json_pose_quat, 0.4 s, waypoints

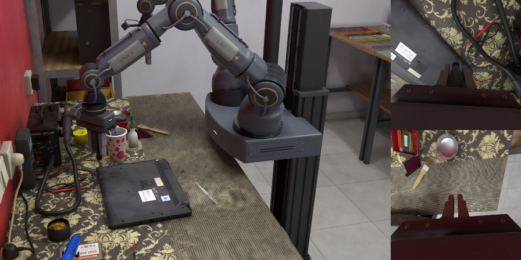R 341 -378 233, 0 0 -100, 0 -100 0, 8. L 575 180 129, 0 0 -100, 71 -70 0, 26. Base. Camera 588 1452 747, -22 -89 -41, -97 23 1
{"right": {"position": [0.341, -0.378, 0.233], "rotation": [0.001, -1.000, -0.002, 0.000], "gripper": 0.008}, "left": {"position": [0.575, 0.180, 0.129], "rotation": [0.000, -0.922, -0.387, 0.001], "gripper": 0.026}, "base": [0.000, 0.000, 0.000]}

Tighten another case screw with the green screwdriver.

{"right": {"position": [0.341, -0.378, 0.232], "gripper": 0.009}, "left": {"position": [0.573, 0.180, 0.129], "rotation": [0.000, -0.661, -0.750, -0.002], "gripper": 0.000}}
